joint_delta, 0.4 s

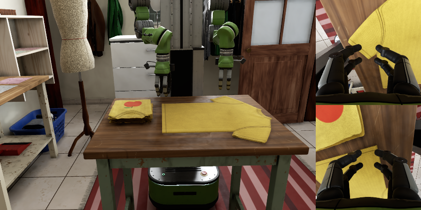R joints -19 -49 67 74 143 112 -4, 332 -112 853, 0 0 -100, -97 24 0, 29, tips 18 -23 147, 18 22 146, -18 22 146, -18 -22 146. L joints -3 -42 29 114 136 125 -55, 271 188 861, 0 0 -100, 97 -24 0, 32, tips 18 24 147, 18 -24 147, -18 -24 146, -18 24 147. Torso joints 797. Base. Camera 1450 -105 1182, -94 -3 -33, -2 100 -3

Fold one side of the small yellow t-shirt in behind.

R484515480480517465444501t500500500i500500500m500500500r500500500 L524502453502539435608501t500500500i500500499m500499500r500500499 B500500500
